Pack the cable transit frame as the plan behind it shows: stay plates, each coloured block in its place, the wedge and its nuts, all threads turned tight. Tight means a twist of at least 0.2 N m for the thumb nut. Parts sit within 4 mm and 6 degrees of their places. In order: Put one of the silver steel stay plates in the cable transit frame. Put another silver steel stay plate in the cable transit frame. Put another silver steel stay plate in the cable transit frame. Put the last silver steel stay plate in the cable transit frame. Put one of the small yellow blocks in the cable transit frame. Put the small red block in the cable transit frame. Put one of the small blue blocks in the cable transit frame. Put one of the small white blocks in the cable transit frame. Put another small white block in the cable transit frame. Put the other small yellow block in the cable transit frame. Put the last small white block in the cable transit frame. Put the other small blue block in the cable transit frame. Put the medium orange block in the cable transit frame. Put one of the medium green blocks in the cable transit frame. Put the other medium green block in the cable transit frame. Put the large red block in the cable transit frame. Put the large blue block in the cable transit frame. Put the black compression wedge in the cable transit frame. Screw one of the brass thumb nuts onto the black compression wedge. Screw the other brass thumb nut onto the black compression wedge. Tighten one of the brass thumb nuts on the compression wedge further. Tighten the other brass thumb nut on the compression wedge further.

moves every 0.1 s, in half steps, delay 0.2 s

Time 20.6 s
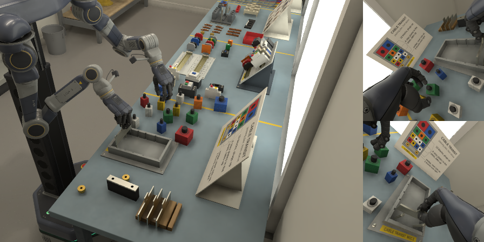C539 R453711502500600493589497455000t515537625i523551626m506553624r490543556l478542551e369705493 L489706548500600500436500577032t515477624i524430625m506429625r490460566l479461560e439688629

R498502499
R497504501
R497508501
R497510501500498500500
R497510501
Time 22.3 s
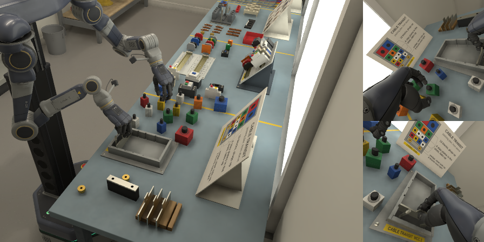C539 R452722501502600499589498455000t515537625i523551626m506553624r490543556l478542551e360704489 L489706548500600500436500577032t515477624i524430625m506429625r490460566l479461560e439688629

hold
R498500499t502509497i500499500m500496498
R498498499t501503499m500499499
Rt500499500i500501500m500501500
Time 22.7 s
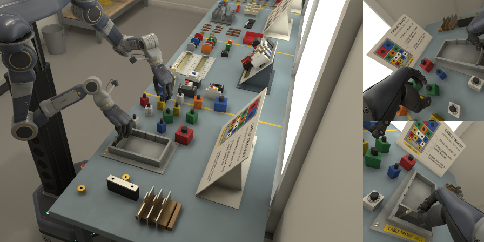C539 R452722501502600499589498455000t515537625i524551626m506553624r490543556l478542551e360704489 L489706548500600500436500577032t515477624i524430625m506429625r490460566l479461560e439688629

R498496499t500498500i500502500m500502500
R498496499t500497500i499504501m500503500
R497496501t500497500i500509502m500505501
R497494501t501495500i501514501m500506501r500498503l501498502
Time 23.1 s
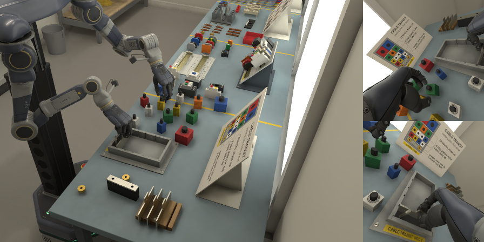C539 R452722501502600499589498455005t515534625i523552626m506556624r490543556l478542551e361704489 L489706548500600500436500577032t515477624i524430625m506429625r490460566l479461560e439688629

R498484499t500498500i500508499r500499503l500499503
R499472497i500506498r500498506l501498506
R502456488500498500500i500501498r500500504
R510446474l500500502
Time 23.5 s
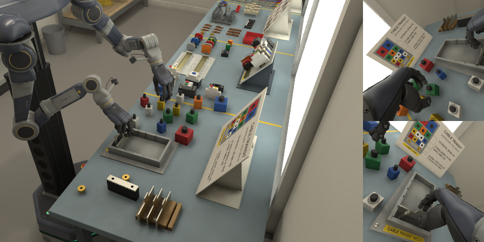C539 R452718501502600499589498455015t515531625i523561626m506561625r490541560l478540554e362704490 L489706548500600500436500577032t515477624i524430625m506429625r490460566l479461560e439688629

R526462446500498500500r500500502l500500502
R540486421500498500500r500500502
R544498410500496500500r500500502
R543500407r500500502l501500501
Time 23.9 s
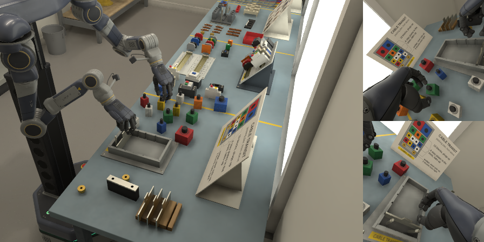C539 R459711488501600499590499457015t515531625i523562625m506561625r490541564l478539558e370705494 L489706548500600500436500577032t515477624i524430625m506429625r490460566l479461560e439688629

R542500409500498500500l501500501
R544500410500496500500r500499501
R544498410r500499501e573488510
R542498409498498499500
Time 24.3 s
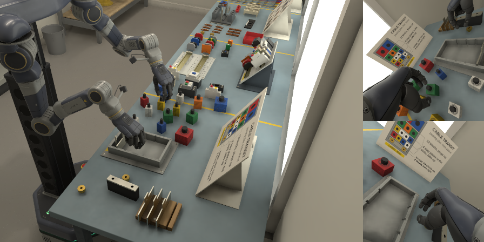C539 R468711470501600500591499459015t515531625i523562625m506561625r490541565l479539559e383704497 L489706548500600500436500577032t515477624i524430625m506429625r490460566l479461560e439688629

R543498411498496499500
R544498410500496500500
R544498410
R543500411498498499500
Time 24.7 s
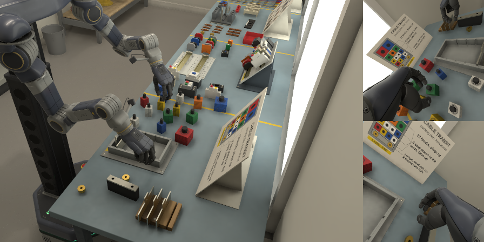C539 R478711450500600500592500461015t515531625i523562625m506561625r490540566l479539559e400700496 L489706548500600500436500577032t515477624i524430625m506429625r490460566l479461560e439688629

R541500411498496499500
R541498411
R543498411500498500500
R541502417500498500500
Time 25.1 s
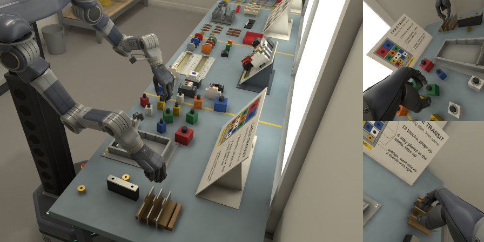C539 R488711430500600500593500463015t515531625i523562625m506561625r490540566l479539559e414692487 L489706548500600500436500577032t515477624i524430625m506429625r490460566l479461560e439688629

R529514438498498499500
R517524466
R507518488
hold
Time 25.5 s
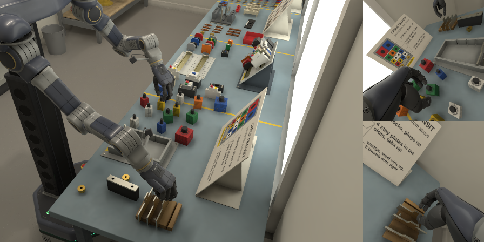C539 R495714416500600501594501465015t515531625i523562625m506561625r490540566l479539559e421684478 L489706547500600500436500577032t515477624i524430625m506429625r490460566l479461560e438688629

hold
hold
hold
R497500501
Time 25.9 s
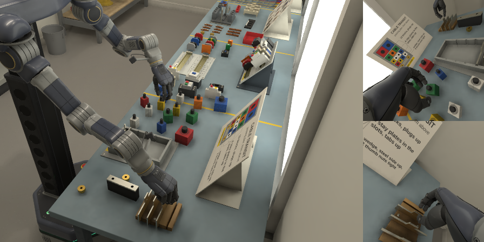C539 R496715415500600500594500465015t515531625i523562625m506561625r490540566l479539559e421684477 L489706547500600500436500577032t515477624i524430625m506429625r490460566l479461560e439688629

hold
R497500503
hold
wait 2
R498514499t500506499i500497500m500496500
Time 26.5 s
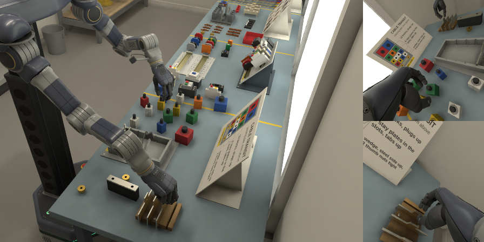C539 R495715416500600500593500465015t515531625i523562625m506561625r490540566l479539559e421685478 L489706548500600500436500577032t515477624i524430625m506429625r490460566l479461560e439688629

R497528501
R499534502t500506499i500496500m500496500
R503528499t500504500i500496500m500495500
R500516500
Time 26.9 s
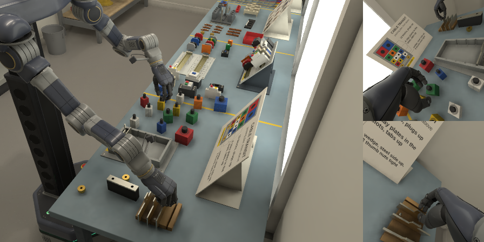C539 R496720416500600500594500465006t515537624i523559625m506558625r490540566l479539559e420686478 L489706547500600500436500577032t515477624i524430625m506429625r490460566l479461560e439688629

Rt500503500i500496500m500495500
R497500501t500498500i500496500m500501500
Ri500496500
Rt501503499i500501500m500498499
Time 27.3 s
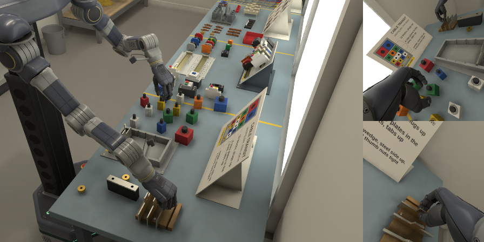C539 R496722416500600500593500465002t515538625i524555625m506554626r490540566l479539559e419686478 L489706548500600500436500577032t515477624i524430625m506429625r490460566l479461560e439688629

Rt501509498i500500499m500495499r500500499l500500499
R499496502t501513497i499498499m500493498r500500497l500500497
R499476502i499496499
R497452501t501509497i499495498m500494497r500500497
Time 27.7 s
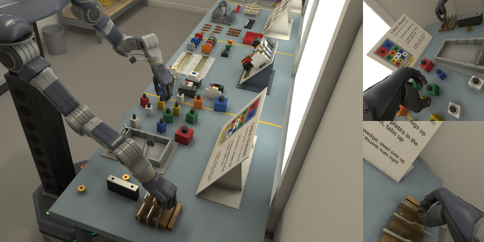C539 R496722416500600500594500465000t515539624i524555625m506554626r490540564l479539557e419686478 L489706547500600500436500577032t515477624i524430625m506429625r490460566l479461560e439688629

R498422499t501509497r500500497l501501498
R495408507l501501498e527476497
R484420532m499494497r500500497l501501498e513494517
R472450564498498499500i499496499l500500498e490518539
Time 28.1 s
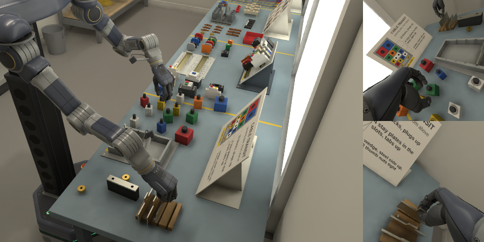C539 R496708416500600500593500465000t515539624i524554625m507554626r490540561l479540555e423683477 L489706547500600500436500577032t515477624i524430625m506429625r490460566l479461560e439688629

R463476584496498499500r500501497l500500498
R459492594496500499500
R459500596497500501500r500501498l500501498
R459502596497500501500
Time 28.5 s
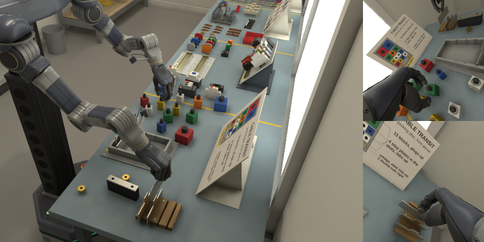C539 R488701435501600497594498465000t515539624i524555625m506554626r490541558l479540553e416690488 L489706548500600500436500577032t515477624i524430625m506429625r490460566l479461560e439688629

R459502596496500501500
R457500593r500501499l500501499
R457500593498500499500
R459502596496500499500
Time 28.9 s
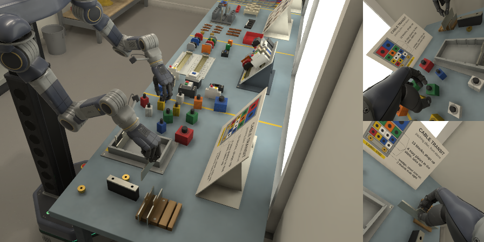C539 R480702453501600494594497465000t515539624i524555625m506554626r490541557l478541551e403698496 L489706548500600500436500577032t515477624i524430625m506429625r490460566l479461560e439688629

R459502594r499501499
R461502590497500501500
R463508584
R466512577500500500500
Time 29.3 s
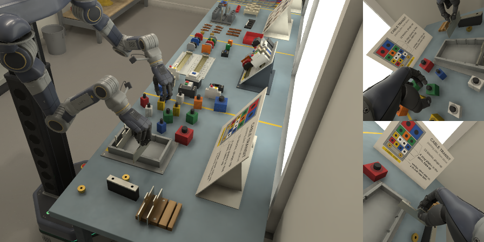C539 R472702474502600491594495465000t515539624i524554625m506554626r490543556l478542551e389703499 L489706548500600500436500577032t515477624i524430625m506429625r490460566l479461560e439688629

R468516569500500500500
R473518562
R476518553
R480516544
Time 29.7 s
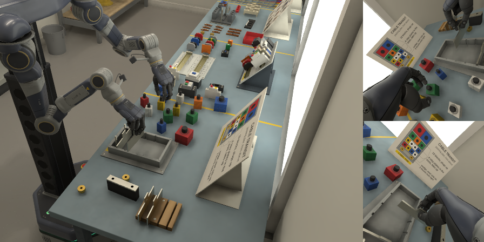C539 R465706489502600491593495465000t515539624i524554625m506554626r490543556l478542551e378704498 L489706548500600500436500577032t515477624i524430625m506429625r490460566l479461560e439688629

R483514534
R486514527
R491512520
R493510512
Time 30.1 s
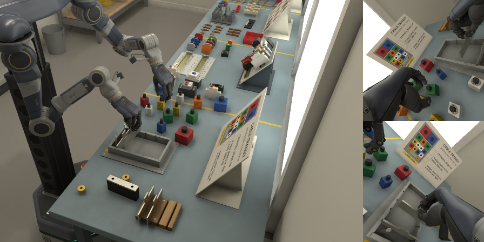C539 R462710498502600491593495465000t515539624i524555625m506554626r490543556l478542551e374705496 L489706548500600500436500577032t515477624i524430625m506429625r490460566l479461560e439688629

hold
hold
Rt499509497
R496498499
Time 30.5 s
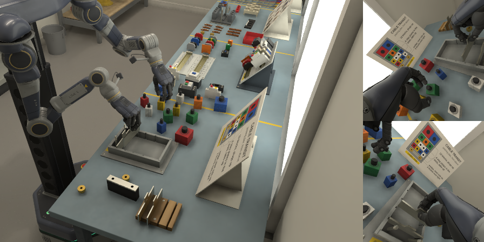C539 R461711499502600491594495465000t515539624i524555625m506554626r490543556l478542551e373705495 L489706548500600500436500577032t515477624i524430625m506429625r490460566l479461560e439688629

hold
R496498499500496500500
R496498499501494498500
R496498499503494499500
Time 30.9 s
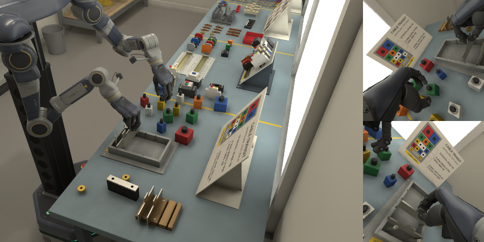C539 R461711499502600491594495466000t515539624i524554625m506554626r490543556l478542551e372705495 L489706548500600500436500577032t515477624i524430625m506429625r490460566l479461560e439688629

R496500499503494499500
R496500499
R496502499500498500500
R498506499
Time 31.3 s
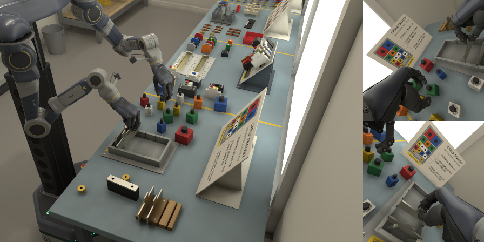C539 R460712499503600492595495469000t515539624i524554625m506554626r490543556l478542551e371705494 L489706548500600500436500577032t515477624i524430625m506429625r490460566l479461560e439688629

R498510499
R497508501
R497508503
R497510501
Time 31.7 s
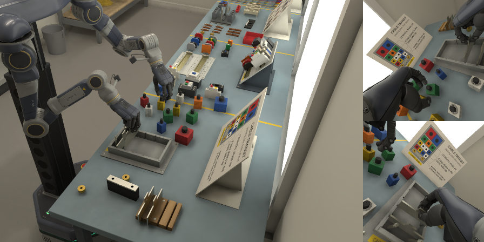C539 R460713499503600492595495470000t515539624i524554625m506554626r490543556l478542551e369705494 L489706548500600500436500577032t515477624i524430625m506429625r490460566l479461560e439688629

R498512499
R499514497503500497500
R495518496508500496500
R494520493508500496500
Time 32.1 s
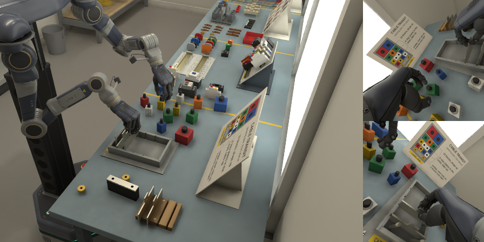C539 R461717499504600493595494470000t515539624i524554625m506554626r490543556l478542551e367705493 L489706548500600500436500577032t515477624i524430625m506429625r490460566l479461560e439688629

R496520494505500498500
R497518497503500499500
R498512499503500499500
R498506499
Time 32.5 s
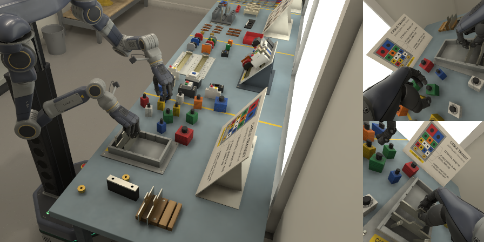C539 R460721498505600497595494470000t515539624i524554625m506554626r490543556l478542551e363704491 L489706548500600500436500577032t515477624i524430625m506429625r490460566l479461560e439688629

hold
hold
hold
Rt500509497m499493496
hold
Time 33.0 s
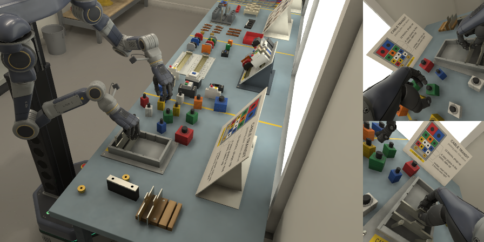C539 R460722498505600498595494470000t515539624i524554625m506553625r490543556l478542551e362704491 L489706548500600500436500577032t515477624i524430625m506429625r490460566l479461560e439688629

R498496499
hold
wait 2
Rt500505498i500498499m500497498
Rt499500500i500499500m500499500
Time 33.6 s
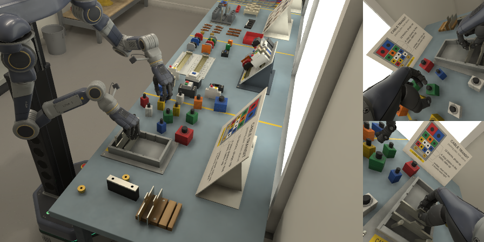C539 R460722498505600498595494470001t515538625i524555625m506554625r490543556l478542551e362704491 L489706548500600500436500577032t515477624i524430625m506429625r490460566l479461560e439688629

R498496499t500499500i500502500m500502500
R498494499t500498500i500503500m500503500
Rt500497500i500504500m500504500
R496496499t500495500i500506500m500506500r500499502l500499501
R496486499m500505500r501497503l501497503
R499472497r500498506l500498504
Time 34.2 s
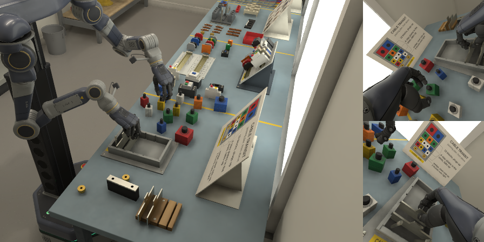C539 R460721498506600498595494470009t514535625i524559625m506558625r490542556l478542551e363704491 L489706548500600500436500577032t515477624i524430625m506429625r490460566l479461560e439688629

R502456488r500499504l501499506
R508448471r500500503l501499505
R519464441499502502500r500500502
R526486416m501501500r500500502l500500502
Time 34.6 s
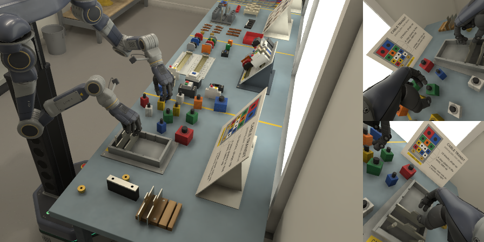C539 R461713495506600498595494470014t514532625i524562625m506561625r490540562l479539557e368705494 L489706548500600500436500577032t515477624i524430625m506429625r490460566l479461560e439688629

R531498405501502503500r500500502
R531500403r500500502l500500501
R531500405500502500500r500500502
R532500405500502500500r500500502e569490508
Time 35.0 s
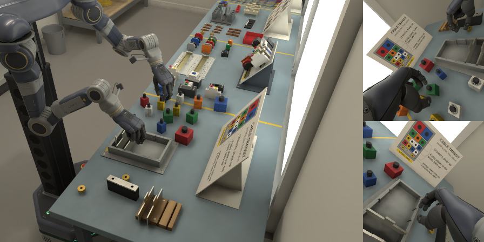C539 R468711475503600499595496468015t515532625i524562625m507562625r490540564l478539559e379704497 L489706548500600500436500577032t515477624i524430625m506429625r490460566l479461560e439688629

R532498405
R532498407499502502500
R531498405
R531498405499502502500
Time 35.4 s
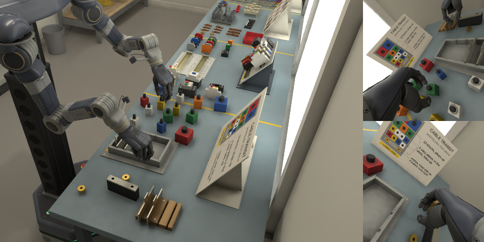C539 R476711454502600499594498467015t515532625i524562625m507562625r490540566l479539559e395701497 L489706548500600500436500577032t515477624i524430625m506429625r490460566l479461560e439688629

R531498405
R531498405500502500500
R530500407500502500500
R528502412499502502500
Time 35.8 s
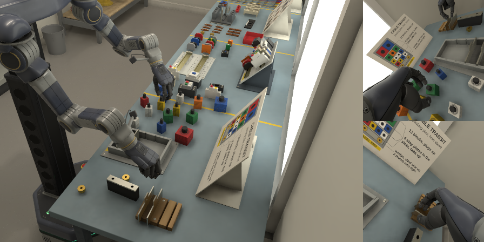C539 R484711431501600500594499466015t515532625i524562625m507562625r490540566l479539559e410695489 L489706548500600500436500577032t515477624i524430625m506429625r490460566l479461560e439688629

R521514435
R511524464500502500500
R503518486
hold
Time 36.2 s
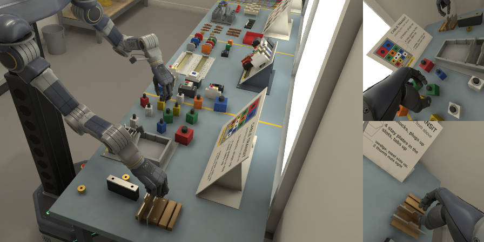C539 R488714419499600501594501465015t515532625i524562625m507562625r490540566l479539559e417689481 L489706547500600500436500577032t515477624i524430625m506429625r490460566l479461560e439688629

hold
hold
R497514501t500505500i500496500m500496500
R497530501t500506500i500495500m500495500
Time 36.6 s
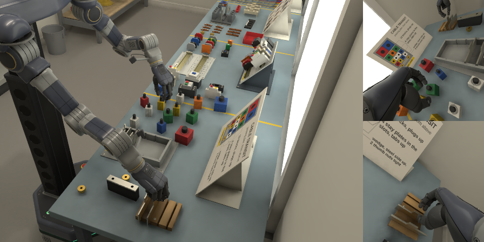C539 R488715418500600500594500465015t515532625i524562625m507562625r490540566l479539559e417689481 L489706548500600500436500577032t515477624i524430625m506429625r490460566l479461560e439688629

R499534502t500506500i500495500m500495500
R502528501t500506500i500495500m500495500
R502516501t500506500i500495500m500495500
Rt500503500i500494500m500494500
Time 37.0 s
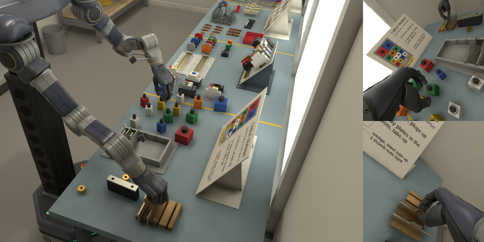C539 R488722418500600500594500465003t515538625i524556626m507556626r490540566l479539559e415690482 L489706547500600500436500577032t515477624i524430625m506429625r490460566l479461560e439688629

Rt501505498i499498499m499498499
Rt501510496i498497498m499497498r500501498l500501499
Rt502514495i498497498m499497497r500500497l501500497
Rr500500497l501501497
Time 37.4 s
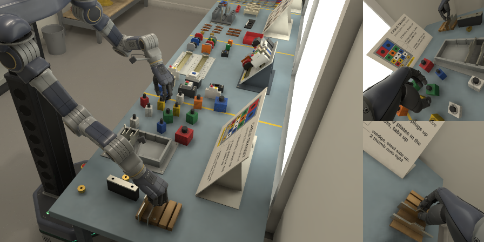C539 R489722418500600500594500465000t515539625i524555626m506555626r490540566l478539559e415690482 L489706548500600500436500577032t515477624i524430625m506429625r490460566l479461560e439688629

R497496501i499494498m500494497r500500497
R497476501r500500497l501500498
R498450499r500500497l500500498
R498422499e527478495
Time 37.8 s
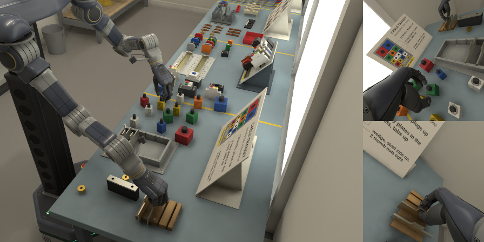C539 R488721419500600501594501465000t515540625i524555626m507555625r490540562l479540556e416690482 L489706547500600500436500577032t515477624i524430625m506429625r490460566l479461560e439688629

R495408507498500499500r500500497l500500498
R490422539
R481450570496500499500r500501497l500501498
R476478589496500499500
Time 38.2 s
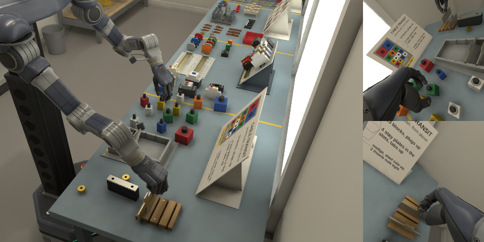C539 R488704422500600499594500465000t515540625i524555626m507555625r490540559l479540553e419687482 L489706547500600500436500577032t515477624i524430625m506429625r490460566l479461560e439688629

R472492599496500501500
R472500600496500501500t501511497r499501499l500501499
R472502599496500499500
R474502599496498499500
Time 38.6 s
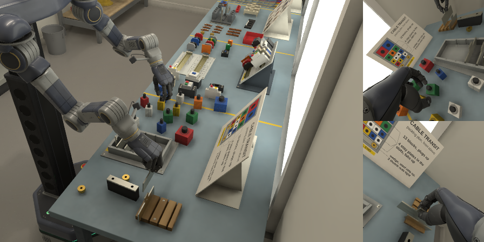C539 R482701442501600495593497465000t515540625i524555626m507555625r490541557l478541552e410695493 L489706548500600500436500577032t515477624i524430625m506429625r490460566l479461560e439688629

R472500599496498501500t501511496r500502499
R472500599496500501500
R473502597
R476506589498500499500
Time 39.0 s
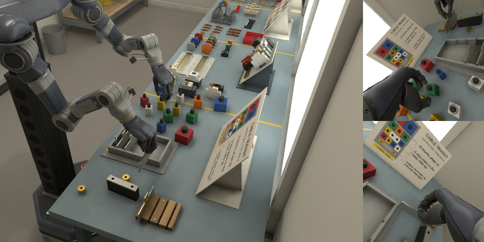C539 R477702464502600492594495465000t515540625i524555626m507555625r490543556l478542551e396701499 L489706548500600500436500577032t515477624i524430625m506429625r490460566l479461560e439688629

R477512581
R480516573
R480518565
R484518556
